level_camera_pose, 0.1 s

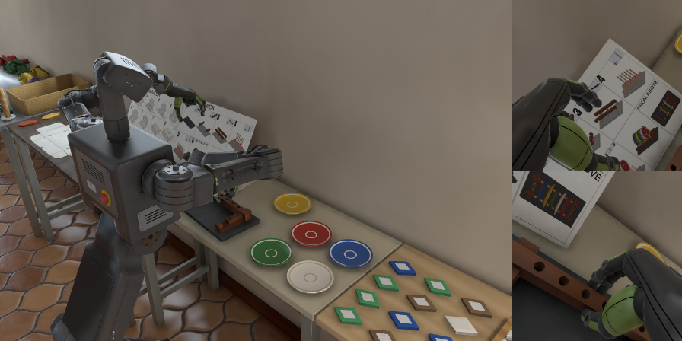R -148 947 1478, -1 100 3, 78 -1 63, 24, tips 15 26 125, 24 66 126, 6 66 125, -10 42 56, -22 42 51. L -270 710 1697, 15 99 8, -94 17 -29, 71, tips 15 -3 125, 24 -88 125, 6 -91 125, -10 -40 66, -21 -39 60. Base. Camera 998, -2 49 87, 100 3 0
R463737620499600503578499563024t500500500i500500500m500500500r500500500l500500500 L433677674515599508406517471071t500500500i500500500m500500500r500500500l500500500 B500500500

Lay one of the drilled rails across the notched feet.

R463736620499600503578499563044t500490500i500511500m500511500r500497503l500499503 L429688677514599507402515487060t500495500i500505500m500505500r500500501
